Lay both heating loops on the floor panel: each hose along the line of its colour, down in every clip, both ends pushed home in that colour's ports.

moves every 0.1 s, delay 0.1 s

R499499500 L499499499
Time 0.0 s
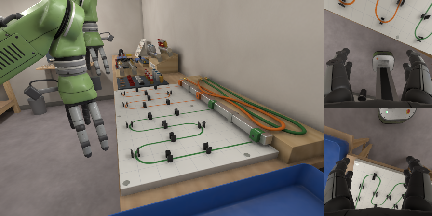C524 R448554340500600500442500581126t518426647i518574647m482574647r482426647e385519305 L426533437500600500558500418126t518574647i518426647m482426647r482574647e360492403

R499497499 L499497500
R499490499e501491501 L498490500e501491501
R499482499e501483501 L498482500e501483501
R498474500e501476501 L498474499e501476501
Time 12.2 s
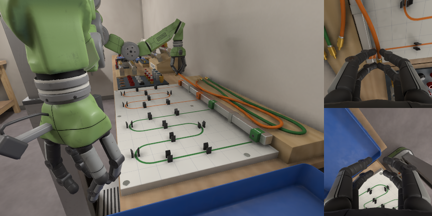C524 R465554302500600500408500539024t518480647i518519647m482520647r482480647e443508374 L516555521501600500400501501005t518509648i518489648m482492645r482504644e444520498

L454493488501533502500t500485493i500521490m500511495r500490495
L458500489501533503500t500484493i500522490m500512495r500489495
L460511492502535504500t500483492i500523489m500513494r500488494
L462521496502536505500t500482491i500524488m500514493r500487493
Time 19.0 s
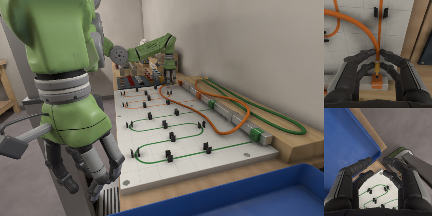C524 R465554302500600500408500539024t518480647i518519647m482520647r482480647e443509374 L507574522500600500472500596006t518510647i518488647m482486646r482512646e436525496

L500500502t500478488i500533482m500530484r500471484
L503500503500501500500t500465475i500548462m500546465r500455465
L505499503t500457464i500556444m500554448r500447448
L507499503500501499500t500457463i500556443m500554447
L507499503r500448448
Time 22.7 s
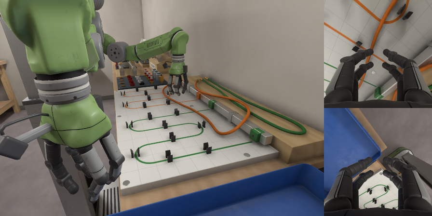C524 R465554302500600500408500539024t518480647i518519647m482520647r482480647e443509374 L515568454500600501571499571021t518519647i518481647m482481647r482519647e443519476

L500499486499507500500
hold
hold
hold
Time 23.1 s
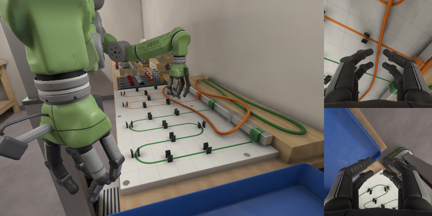C524 R465554302500600500408500539024t518480647i518519647m482520647r482480647e443509374 L515568448500600501577500564021t518519647i518481647m482481647r482519647e444518475

hold
hold
L499505501
L500512502499499499500
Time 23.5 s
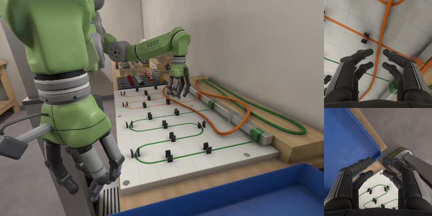C524 R465554302500600500408500539024t518480647i518519647m482520647r482480647e443509374 L515569448500600500577500564021t518519647i518481647m482481647r482519647e444519475

L500519502
L499521501t500497500i500503500m500504500r500497500
L499517501t500495500i500505500m500506500r500495500
L499510500t500495500i500505500
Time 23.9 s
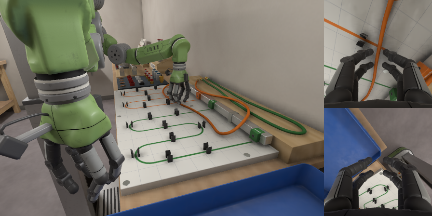C524 R465554302500600500408500539024t518480647i518519647m482520647r482480647e443509374 L516577449500600500576500565017t518516647i518483647m482484647r482517647e443522476

L499504500t500495500i500505500m500506500r500495500
Lt500495500i500505500m500506500r500495500
Lt500495500i500505500m500505500r500495500
Lt500494500i500506500m500506500r500495500
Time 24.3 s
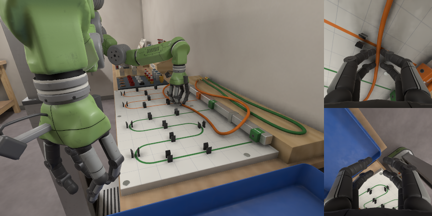C524 R465554302500600500408500539024t518480647i518519647m482520647r482480647e443509374 L515578448501600499576500565008t518512647i518488647m482489647r482512647e443522476

Lt500493500i500506500m500506500r500495500
Lt500492499i500507499m500501499r500494499
L499500502t500497498i500503498m500501499r500493499
L495488502500501500500r500492499
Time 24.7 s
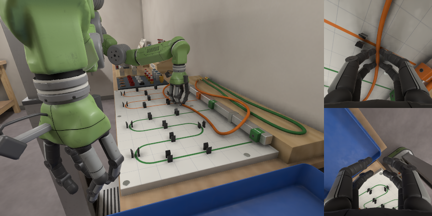C524 R465554302500600500408500539024t518480647i518519647m482520647r482480647e443509374 L516577448501600499576500565006t519510649i518488649m482489648r482510648e443522475

L488472501500503500500i500504498r500492499
L476459501500506500500t500496498m500504498r500496498
L461457502500510500500t500489495i500514494m500514494r500487493
L443461505500515500500t500483492i500523489m500523489r500479488
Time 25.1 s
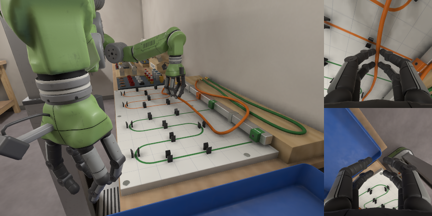C524 R465554302500600500408500539024t518480647i518519647m482520647r482480647e443509374 L507564449501600499581500558006t518510648i518488648m482487648r482507648e436519478

L429467508501519501500t500479490i500528485m500529485r500473484
L423475514501520501500
L423482520501520501500t500480490e434492527
L426490527500520501500
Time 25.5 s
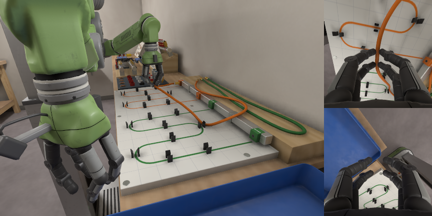C524 R465554302500600500408500539024t518480647i518519647m482520647r482480647e443509374 L481553454502600500593498538005t519509647i518488647m482488647r482507648e417515484

L431498534500520502500
L434504541501520502500e432502525
L437508550502520502500
L442509556503520502500
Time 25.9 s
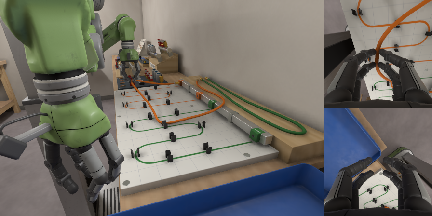C524 R465554302500600500408500539024t518480647i518519647m482520647r482480647e443509374 L454553469502600499599498510005t519509647i518488647m482488647r482507648e389515497

L454509553503517502500
L464509547503514503500
L475512533502510502500
L487517515501505501500
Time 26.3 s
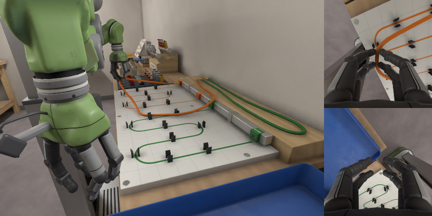C524 R465553302500600500408500539024t518480647i518519647m482520647r482480647e443509374 L437556491501600501599499487005t519510648i518488647m482488647r482507648e364516486

L496523501
L500528495502498500500
L501527494503497500500
L502523495502496500500
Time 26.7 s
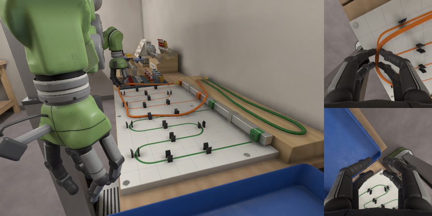C524 R465554302500600500408500539024t518480647i518519647m482520647r482480647e443509374 L436567491501600504599500486005t519509647i518488647m482488647r482507648e360520484

L502516498500495500500
L503508502497494500500
L503504505496493500500
L502504505497491500500
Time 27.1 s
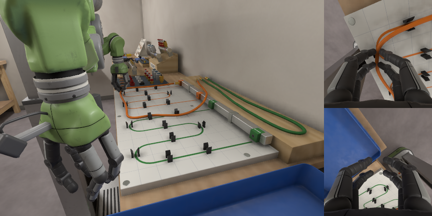C524 R465553302500600500408500539024t518480647i518519647m482520647r482480647e443509374 L437571491500600502600500493005t519509647i518488647m482488647r482507648e361521484

L500508504499487500500
L498512503500483500500
L497514503500483500500
L497512501500486500500
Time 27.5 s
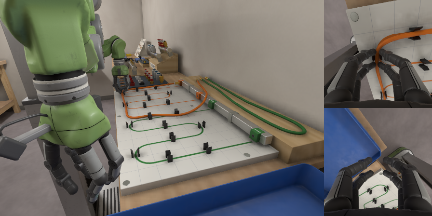C524 R465554302500600500408500539024t518480647i518519647m482520647r482480647e443509374 L437575492500600500599500513005t519509647i518488647m482488647r482507648e362522478

L497509500500490500500t500483491i500525487m500524487r500476486
Lt500494495i500512493m500512493r500491493
L497501500t500506498i500496498m500497498r500508498
Lt500510499i500490499m500491499r500514499
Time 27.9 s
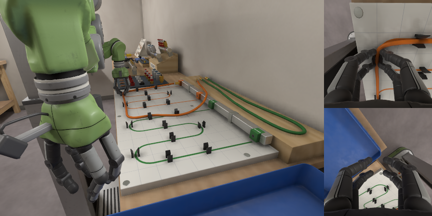C524 R465554302500600500408500539024t518480647i518519647m482520647r482480647e443509374 L437578492501600500597499524007t518512647i518489647m482488646r482508647e361522478

Lt500509500i500488501m500489501r500514500
Lt500507500i500492501r500510501
Lm500497501r500503501
Lt500501500
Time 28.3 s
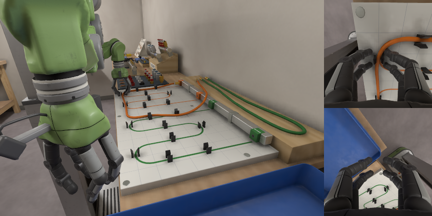C524 R465554302500600500408500539024t518480647i518519647m482520647r482480647e443509374 L436578492500600500597500524028t518523646i518479646m482478647r482522647e361522478

Lt500498500m500501500r500499500
L502501501
hold
hold
hold
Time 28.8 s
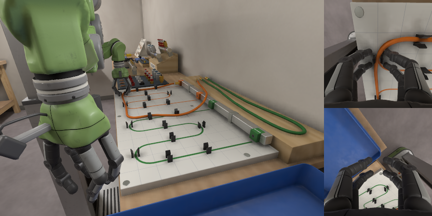C524 R465554302500600500408500539024t518480647i518519647m482520647r482480647e443509374 L436578492500600500597500524027t518521646i518479646m482479647r482521647e361523478

L501500501500506500500r500501500
L502498501500513500500
L502493501500518500500m500499500
L503487499500517500500m500499500
